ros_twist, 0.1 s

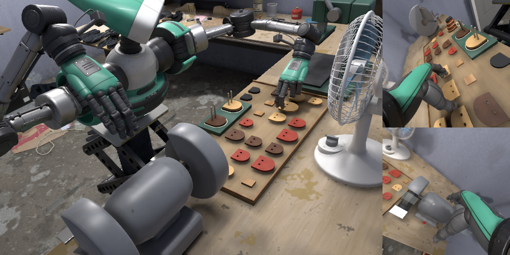R 420 -347 290, -1 0 -100, 100 0 -1, 96, tips 15 -12 123, 21 106 124, 4 106 125, -13 107 122, -28 104 102. L 525 259 53, -1 -2 -100, 0 100 -2, 76, tips 15 -1 124, 24 -92 125, 6 -92 126, -10 -40 66, -21 -39 60. Base. Camera 919 -663 637, -56 61 -57, 78 62 -11

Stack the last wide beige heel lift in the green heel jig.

right_twist: {linear: {x: 0.000, y: 0.000, z: 0.000}, angular: {x: 0.00, y: 0.00, z: 0.00}}
right_gripper: {position: 0.096}
right_thumb: {thumb_x: 0.000, thumb_y: 0.000, thumb_z: 0.000}
right_index: {index_x: 0.000, index_y: 0.000, index_z: 0.000}
right_middle: {middle_x: 0.000, middle_y: 0.000, middle_z: 0.000}
right_ring: {ring_x: 0.000, ring_y: 0.000, ring_z: 0.000}
right_little: {little_x: 0.000, little_y: 0.000, little_z: 0.000}
left_twist: {linear: {x: 0.002, y: 0.001, z: -0.072}, angular: {x: 0.00, y: 0.00, z: 0.00}}
left_gripper: {position: 0.073}
left_thumb: {thumb_x: -0.001, thumb_y: -0.031, thumb_z: 0.001}
left_index: {index_x: 0.000, index_y: 0.032, index_z: 0.000}
left_middle: {middle_x: 0.000, middle_y: 0.032, middle_z: 0.000}
left_ring: {ring_x: 0.000, ring_y: 0.000, ring_z: 0.000}
left_little: {little_x: 0.000, little_y: 0.000, little_z: 0.000}
cmd_vel: {linear: {x: 0.000, y: 0.000}, angular: {z: 0.00}}
